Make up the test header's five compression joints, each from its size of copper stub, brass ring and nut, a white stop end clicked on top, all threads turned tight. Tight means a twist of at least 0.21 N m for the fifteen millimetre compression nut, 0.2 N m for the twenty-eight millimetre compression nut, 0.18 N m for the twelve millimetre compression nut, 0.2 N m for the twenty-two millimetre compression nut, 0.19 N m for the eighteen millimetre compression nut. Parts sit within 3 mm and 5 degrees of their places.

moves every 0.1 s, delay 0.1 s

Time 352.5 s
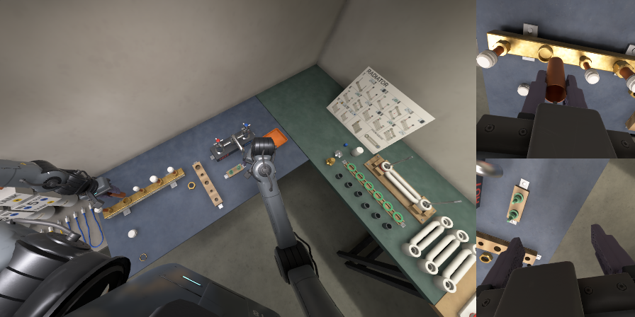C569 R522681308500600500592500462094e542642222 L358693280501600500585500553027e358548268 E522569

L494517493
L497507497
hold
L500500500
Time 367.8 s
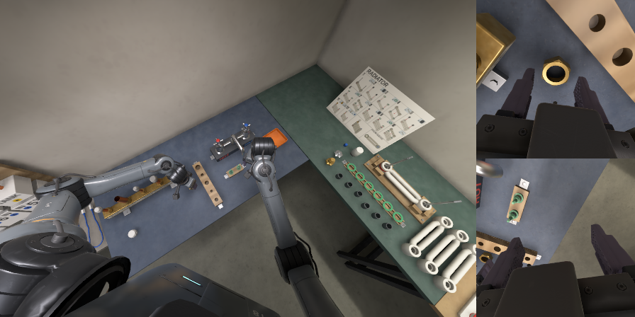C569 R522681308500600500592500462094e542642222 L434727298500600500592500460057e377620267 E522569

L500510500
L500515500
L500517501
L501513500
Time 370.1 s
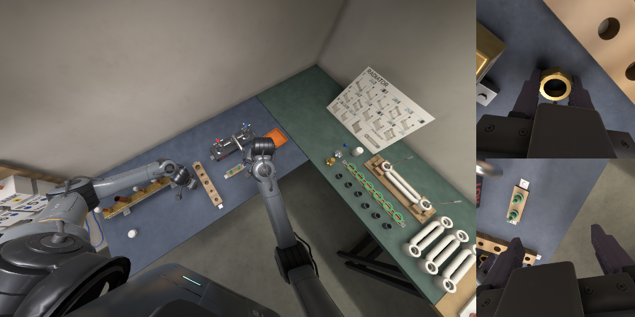C569 R522681308500600500592500462094e542642222 L434736298500600500592500460040e380624266 E522569

L498481500
L492466499500497500500
L484454496500493500500
L473452493500489500500
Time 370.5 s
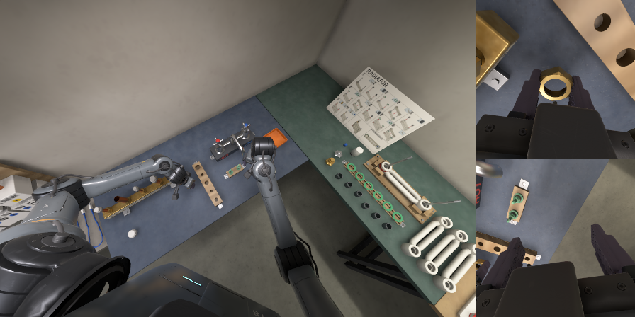C569 R522681308500600500592500462094e542642222 L432725298500600500593500463040e376619266 E522569

L464454491500485500500
L459455489500483500500
L458456489499483500500
L456461489499482499500
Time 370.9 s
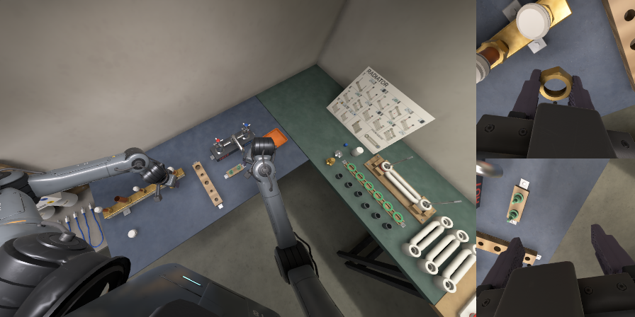C569 R522681308500600500592500462094e542642222 L416704294500600500599501485040e362599265 E522569

L452467487500480499500
L448475486500478500500e500416511
L445483485500476500500e507432508
L443493485500476500500
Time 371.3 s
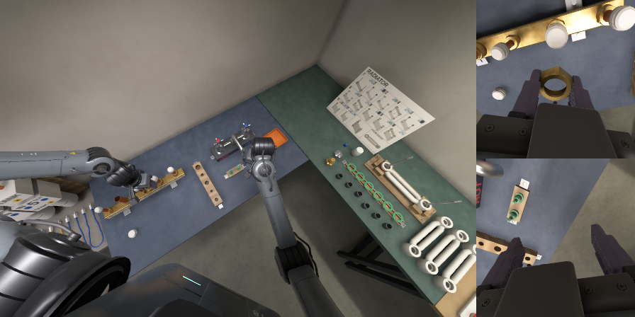C569 R520682307500600500593500462094e541643220 L394692286500600500599500517040e355564267 E522569

L441503485500476500500
L442510485500476500500
L446514486500478500500
L454514488500481500500
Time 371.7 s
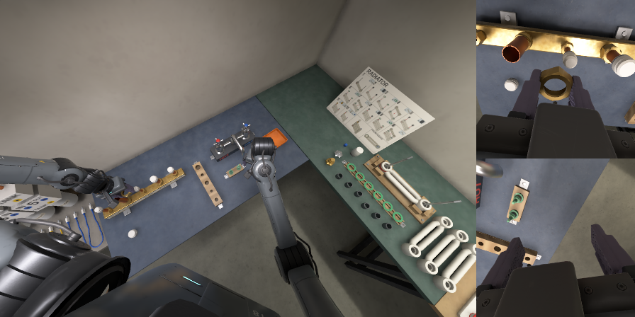C569 R520682307500600500593500462094e541643220 L368694279500600499586500551040e357550267 E522569

L463511490500484500500
L475508493501489501500
L485505496501494501500
L493502498
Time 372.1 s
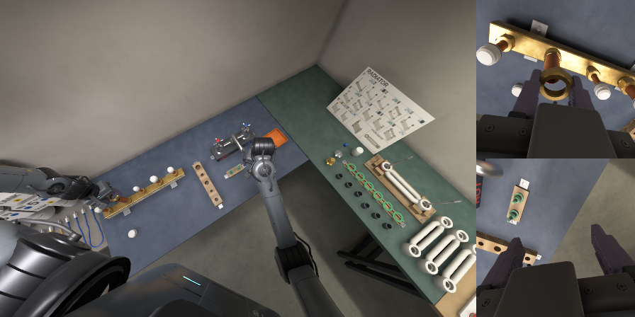C569 R520682307500600500593500462094e541643220 L354698276500600500573500568040e356553266 E522569

hold
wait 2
L501501500
L502503499
L503504498
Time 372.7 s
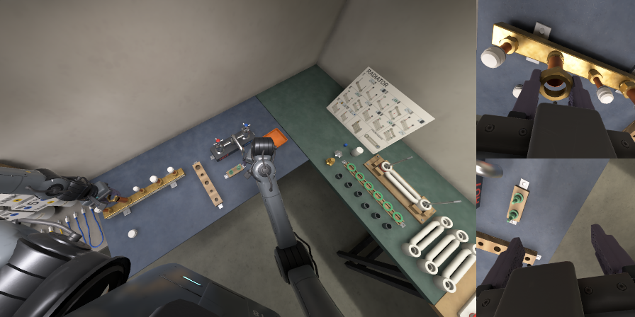C569 R520682307500600500593500462094e541643220 L353699275500600500573500569040e356554266 E522569

L503504497
L503504497
L501504499
L500505500
